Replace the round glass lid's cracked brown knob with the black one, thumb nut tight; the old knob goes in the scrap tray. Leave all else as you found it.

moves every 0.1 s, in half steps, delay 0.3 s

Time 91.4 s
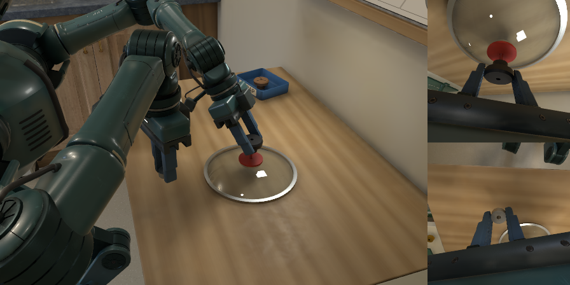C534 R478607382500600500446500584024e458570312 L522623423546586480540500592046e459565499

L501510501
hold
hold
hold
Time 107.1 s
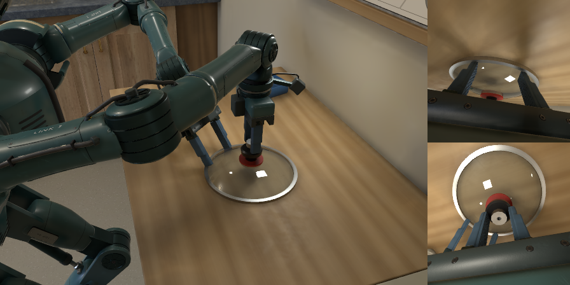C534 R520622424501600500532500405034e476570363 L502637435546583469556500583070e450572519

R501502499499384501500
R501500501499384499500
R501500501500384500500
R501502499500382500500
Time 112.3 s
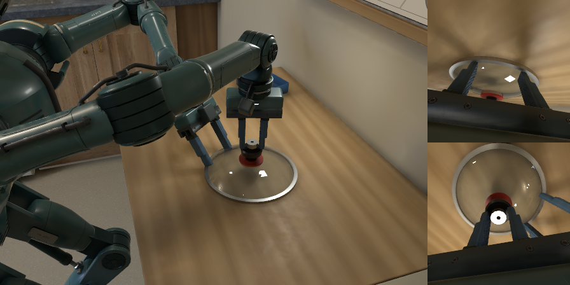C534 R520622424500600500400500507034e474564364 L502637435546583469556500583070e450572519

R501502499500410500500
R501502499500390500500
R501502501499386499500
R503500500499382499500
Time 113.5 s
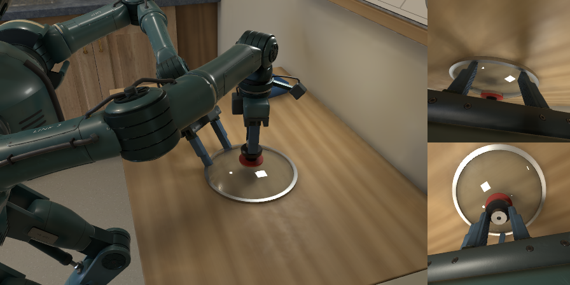C534 R520622424501600500511500401034e476569363 L502637435546583469556500583070e450572519

R501502501499384499500
R501500501500384500500
R501500501499384501500
R500502500500384500500
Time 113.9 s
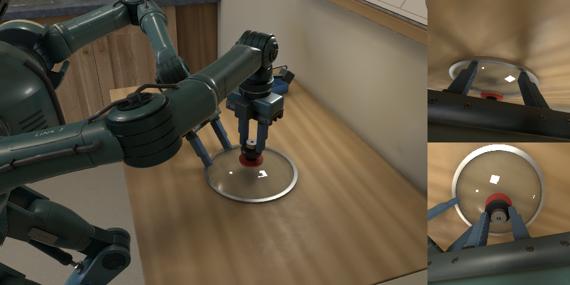C534 R520622424501600500581499442034e477572362 L502637435546583469556500583070e450572519

R500502500500382500500
R501502499500384500500
R503500500499382499500e499498499
R501502499499384499500
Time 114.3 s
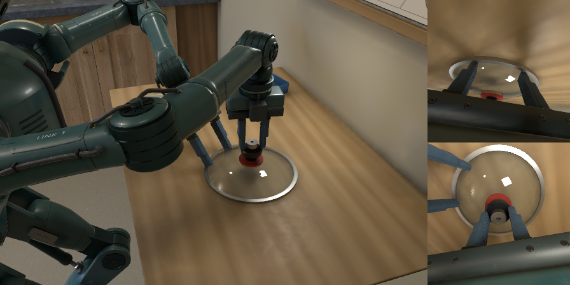C534 R520622424501600500598499521034e477573362 L502637435546583469556500583070e450572519

R500500500499384499500
R500502500499384501500
R503502500499382501500
R501502501500384500500
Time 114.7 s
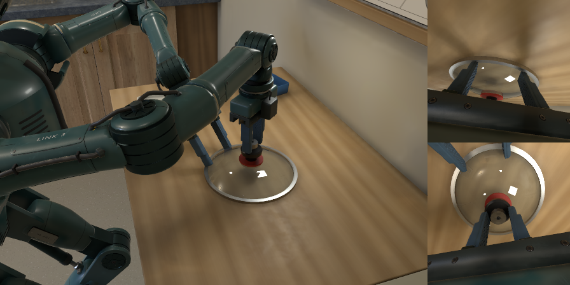C534 R520622424501600500559499581034e477574362 L502637435546583469556500583070e450572519

R500500500499390499500
R501500499499430499500
hold
R501502501500496500500
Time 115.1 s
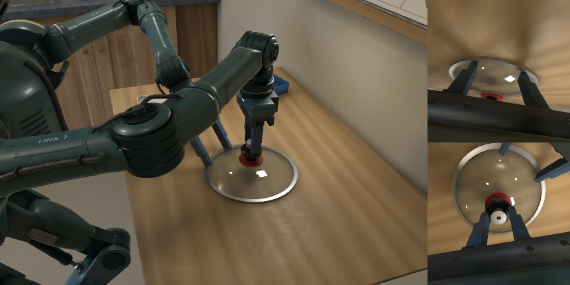C534 R520622424500600500469500595034e478575362 L502637435546583469556500583070e450572519

hold
hold
R500500500500500500484
hold
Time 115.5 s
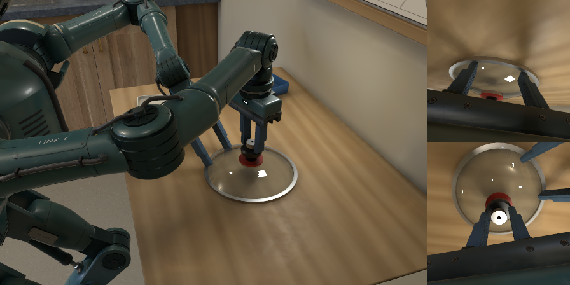C534 R520622424501600500441501581034e478576362 L502637435546583469556500583070e450572519

hold
hold
R500502500500508500500
R500502500501548501500
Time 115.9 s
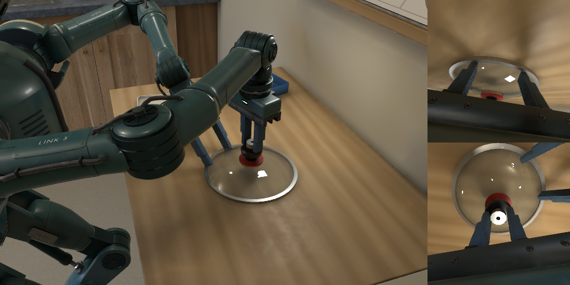C534 R520622424501600500441501581024e478576362 L502637435546583469556500583070e450572519

R500502500501590501493
R500502500501610501500
R501502501501614501500
R501502501501618501504
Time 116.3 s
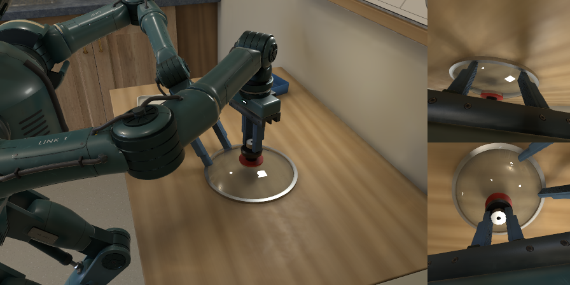C534 R520622424501600500452501588022e478576362 L502637435546583469556500583070e450572519

R501502501501618501500
R501502501503616500500e499488499
R501502501503616500500
R501502501503616500500
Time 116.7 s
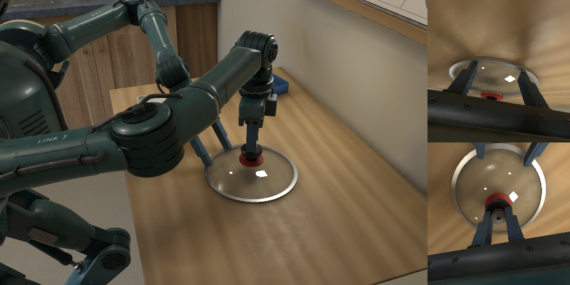C534 R520622424501600499531500595022e478575362 L502637435546583469556500583070e450572519

R501502501503618500500
R501502501503618500500
R501502501503616500500
R501502501501616501500
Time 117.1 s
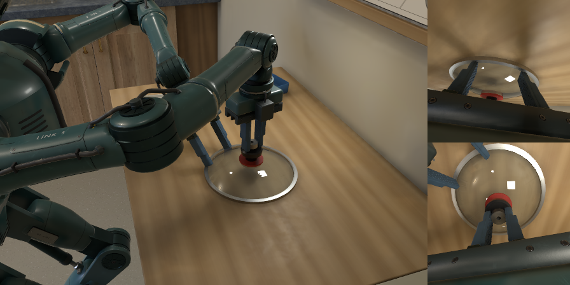C534 R520622424500600499591500542022e477573362 L502637435546583469556500583070e450572519

R501502501500616500500
R501502501500618500500
R501502501500618500500
R501502501501616501500
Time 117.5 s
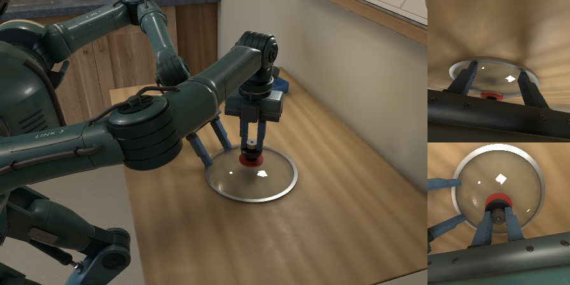C534 R520622424500600500592500460022e477572362 L502637435546583469556500583070e450572519

R501502501503614500500e496484499
R501502501503616500500
R501502501501618501500
R501502501501616501500
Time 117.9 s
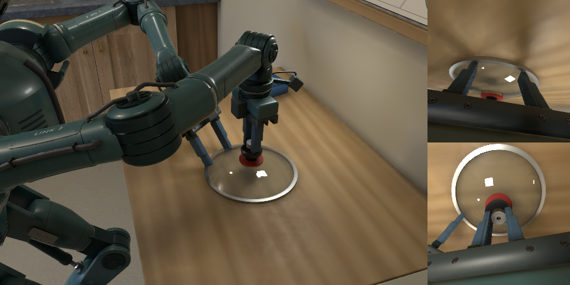C534 R520622424500600499532499405022e477571363 L502637435546583469556500583070e450572519

R501502501501616501500
R501502501501616501500
R501502501503616500500
R501500501501616499500
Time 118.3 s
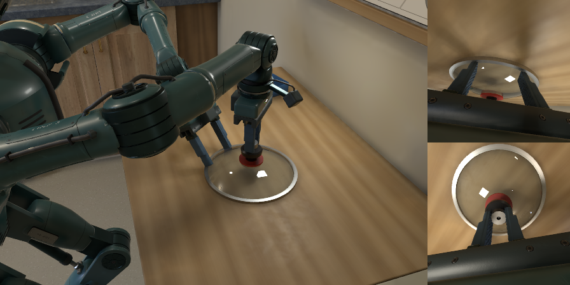C534 R520623424500600500451500413022e476568363 L502637435546583469556500583070e450572519

R501500501500610500512
R501500501500572500500
hold
R501502499500504500500
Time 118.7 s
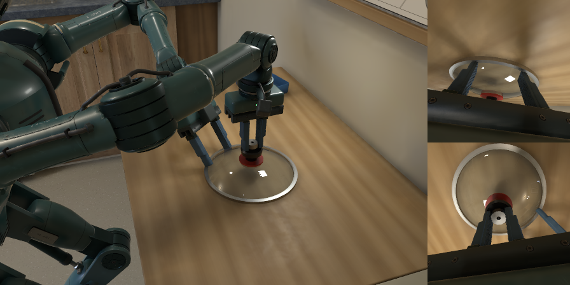C534 R520623424501600500403500477022e475566363 L502637435546583469556500583070e450572519

R501502499500492500500
R500502500500454500500
R500500500500412500500
R503500500500388500500
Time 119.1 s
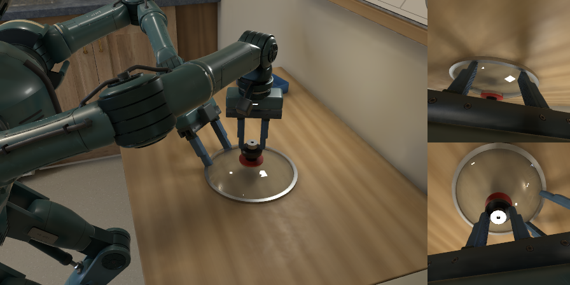C534 R520622424501600499400501509034e475565364 L502637435546583469556500583070e450572519

R503502500500382500500
R501502499500382500500
R501502499499384499500
R500500500499386499500
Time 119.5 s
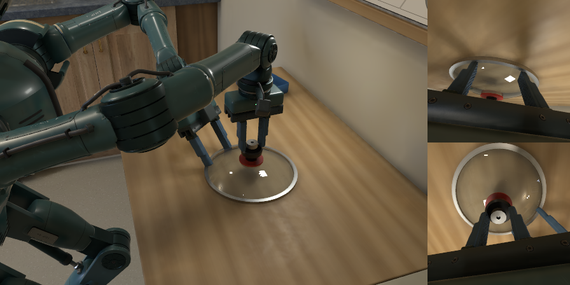C534 R520622424501600500409501458034e475566363 L502637435546583469556500583070e450572519

R500500500499384499500
R500500500500382500500
R501502501500384500500
R501502501499384499500
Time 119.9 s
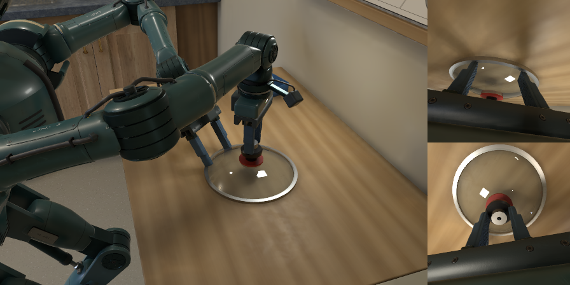C534 R520623424501600500460500408034e476569363 L502637435546583469556500583070e450572519

R501502499499384499500e501502501
R501500499497384500500
R503500500500382500500
R501502501500382500500
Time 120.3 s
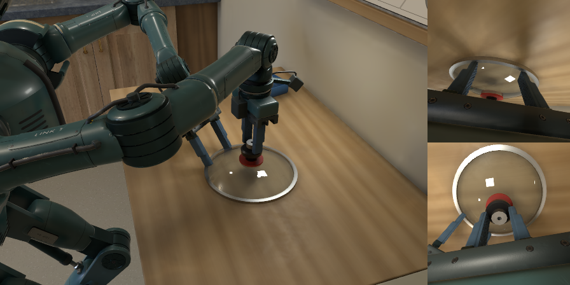C534 R520622424501600500551500414034e477571362 L502637435546583469556500583070e450572519

R500502500500384500500
R500500500499384499500
R500500500499384499500
R501502499497382500500
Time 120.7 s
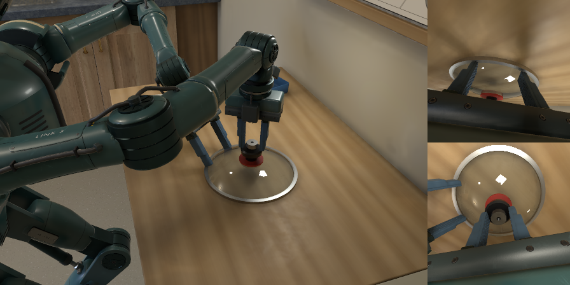C534 R520622424501600500598499480034e477572362 L502637435546583469556500583070e450572519

R501502499499384501500
R501500501500386500500
R501500501500384500500
R500502500499384499500
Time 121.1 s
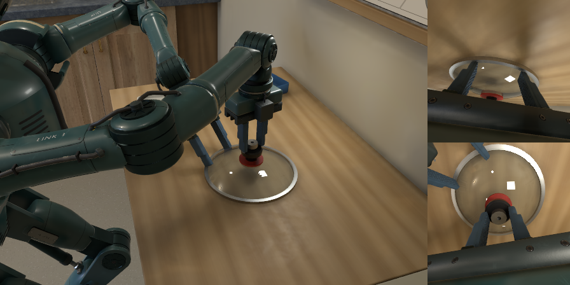C534 R520622424501600500580500560034e477574362 L502637435546583469556500583070e450572519

R500502500499384499500
R501500499497384500500
R503500500499392501500
R501500501500430500500
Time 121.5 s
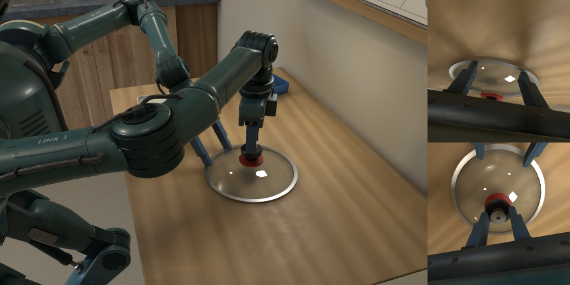C534 R520622424501600500510500599034e478575362 L502637435546583469556500583070e450572519

hold
hold
hold
hold
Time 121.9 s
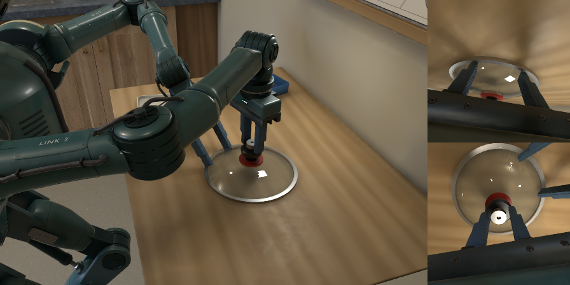C534 R520622424501600500443500582034e478576362 L502637435546583469556500583070e450572519

hold
R503502500
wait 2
R500502500
hold
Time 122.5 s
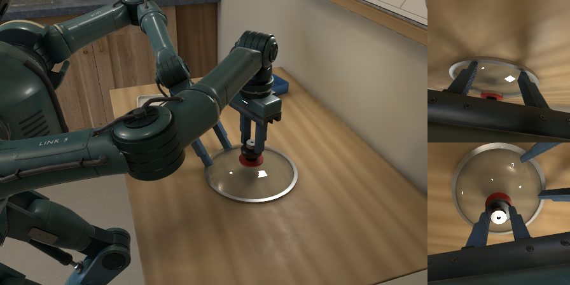C534 R520622424501600500442501581034e478576362 L502637435546583469556500583070e450572519

R500502500500500500478
hold
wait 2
R503500500500506500500
R503500500501546501500
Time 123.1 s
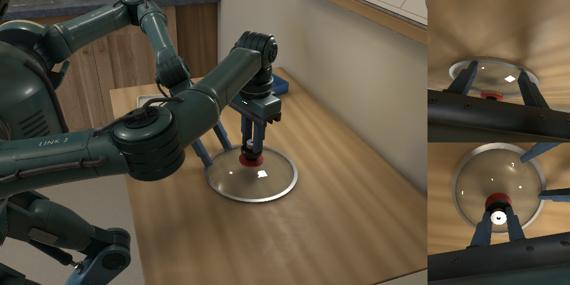C534 R520622424501600500442501581024e478576362 L502637435546583469556500583070e450572519

R503500500501590501500e499490501
R501500501501614501500
R501500501501616501500
R501500501501616501500
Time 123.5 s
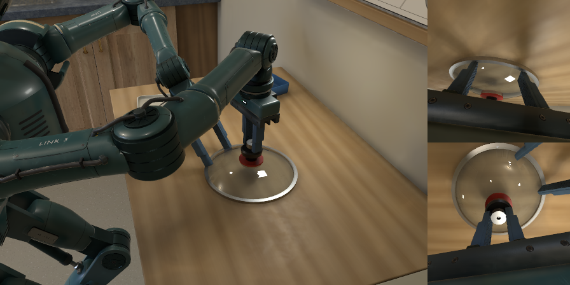C534 R520622424501600500460500592024e478576362 L502637435546583469556500583070e450572519

R501500501503616500500
R501500501501616499500
R501500501501616499500
R501500501503618500500
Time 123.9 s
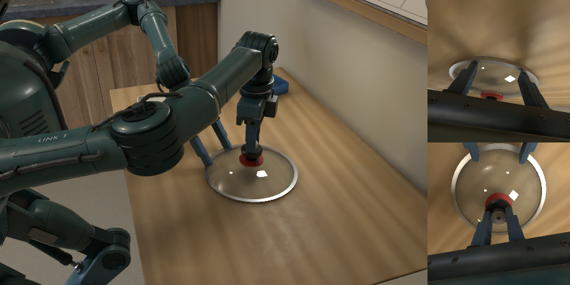C534 R520622424500600499541500591024e477575363 L502637435546583469556500583070e450572519

R501500501503616500500
R501500501501616499500
R501500501501616499500e499486501
R501500501501616499500
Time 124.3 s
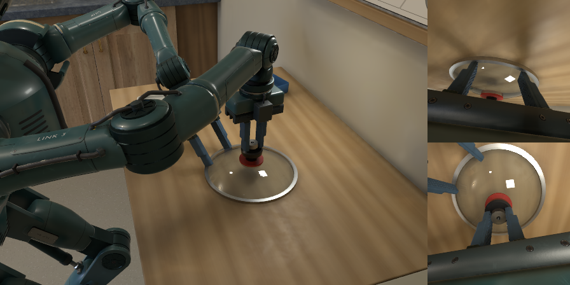C534 R520623424500600500595500531024e477574363 L502637435546583469556500583070e450572519

R501500501501616499500
R501500501501616499500
R501500501501616501500
R501500501501616501500
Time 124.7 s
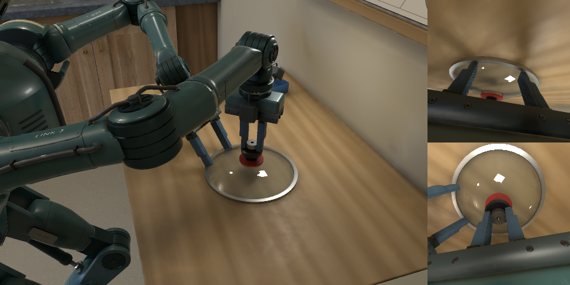C534 R520623424500600500587499450024e477572362 L502637435546583469556500583070e450572519

R501500501501614501500
R501500501501594499500
R501500501501574499500
R501500501503560500500
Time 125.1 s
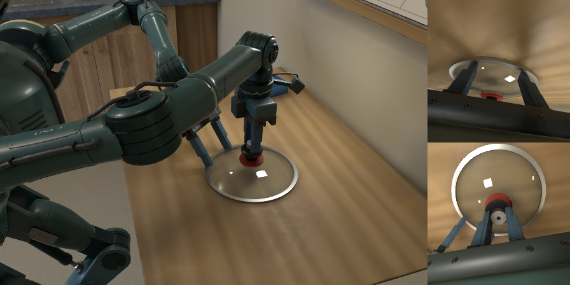C534 R520623424500600500522499402024e477570363 L502637435546583469556500583070e450572519

R501500501501558501500
R501500501501558501500
R503500500500558500500e496488502
R503500500501556499500
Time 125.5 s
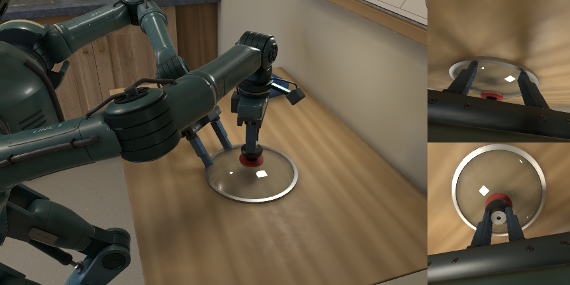C534 R520623424501600500470500405024e476569363 L502637435546583469556500583070e450572519

R501500501501558499500
R501500501500558500500
R501500501503558500500
R501500501503558500500
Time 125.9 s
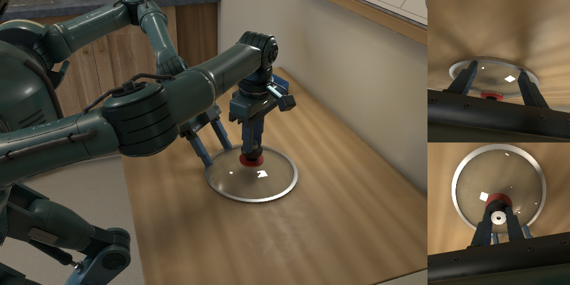C534 R520623424501600499434500425024e476568363 L502637435546583469556500583070e450572519

R501500501500556500500
R501500501500544500500
R503500500500530500500
R501500499501522499500
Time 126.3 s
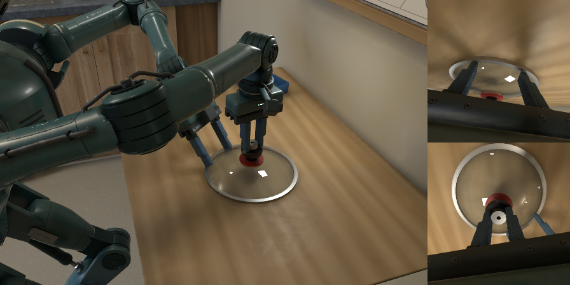C534 R520623424500600500409500457024e475567363 L502637435546583469556500583070e450572519

R501500499500522500500
R503500500500520500500
R501500501500522500500
R501500501501534499500
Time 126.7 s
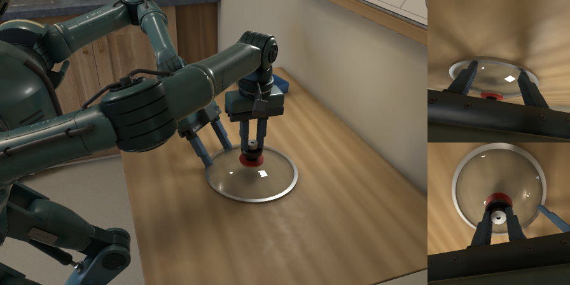C534 R520623424501600500403501477024e475566364 L503637435546583469556500583070e450572519

R503500500500546500500
R501500499500532500500
R500500500500514500500
hold
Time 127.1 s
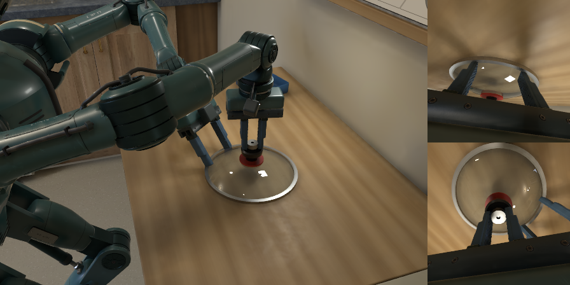C534 R520623424501600500400501499023e475565364 L503637435546583469556500583070e450572519

hold
hold
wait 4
R499500501500500500512
hold
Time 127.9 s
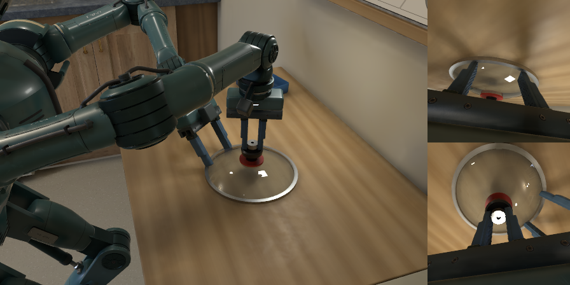C534 R520623424500600500400500509022e475565364 L503637435545583469556501583070e450572519

hold
hold
R501500499500476500500
R501500499500432500500
R501502499500398500500
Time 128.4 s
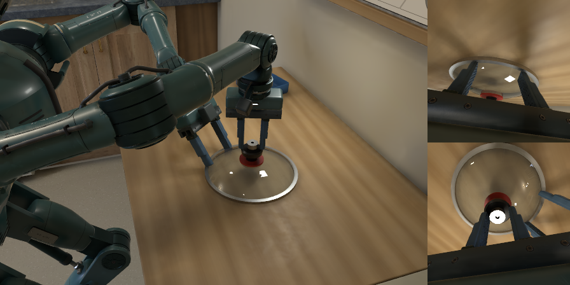C534 R520623424500600500400500509034e475565364 L503637435546583469556501583070e450572519

R501502499500386500500
R501502499499384499500
R503500500499386499500
R501500501499384499500
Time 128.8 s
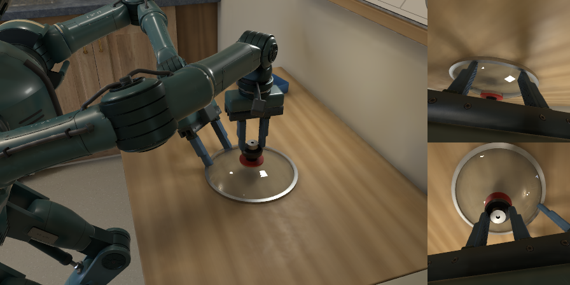C534 R520622424501600500405500468034e475566363 L503637435545583469556501583070e450572519

R500502500500384500500
R500502500499384501500
R500500500499386499500
R500502500499384499500
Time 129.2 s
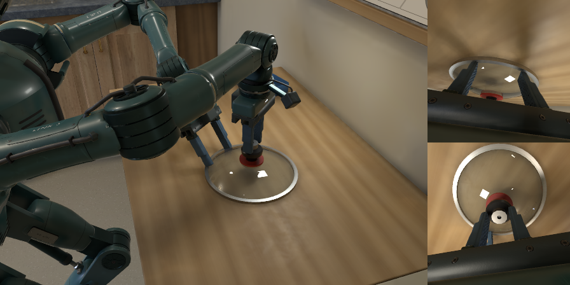C534 R520622424501600500460500408034e476569363 L503637435545583469556501583070e450572519

R501502499500384500500
R503502500499384501500
R501500501500384500500
R500500500499384499500e500500500
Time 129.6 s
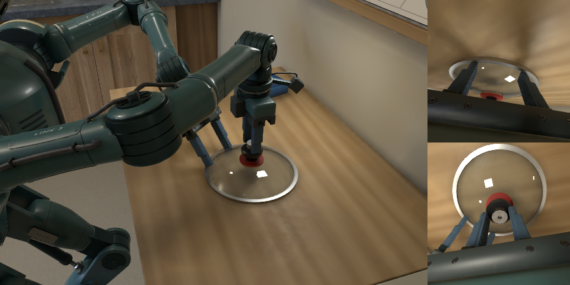C534 R520622424501600500540499409034e477571362 L503637435546583469556500583070e450572519

R500500500499382499500
R500500500500384500500
R500502500500384500500
R501502499500386500500
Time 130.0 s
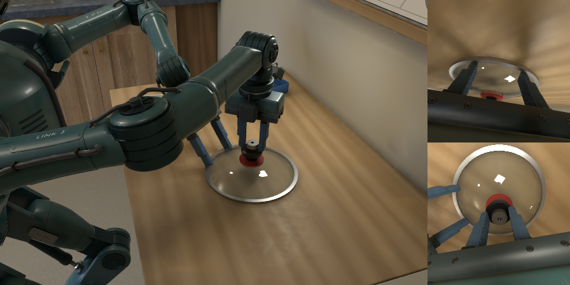C534 R520623424501600500595499469034e477572362 L503637435545583469556501583070e450572519

R500502500497386500500
R501500501497382500500
R501500501500382500500
R501502499500384500500
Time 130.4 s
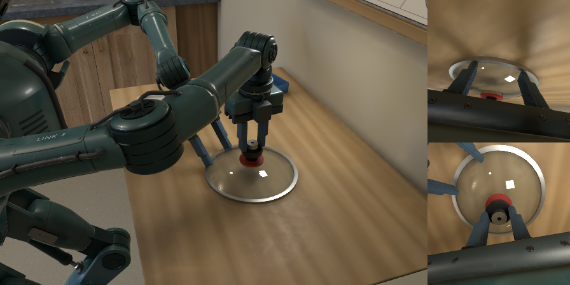C534 R520623424501600500587499549034e477574362 L503637435545583469556501583070e450572519

R501502499500384500500
R500500500499384499500
R500500500499384499500
R500500500500408500500
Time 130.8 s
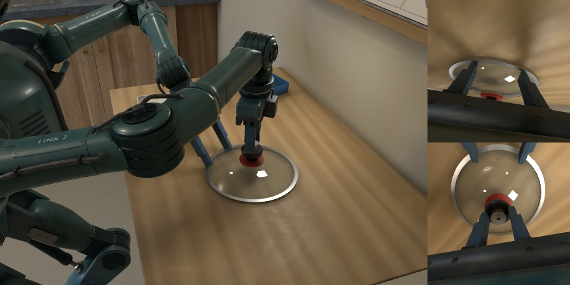C534 R520623424501600500522500598034e478575362 L503637435545583469556501583070e450572519

R503500500499454501500
hold
R500502500500498500500
hold
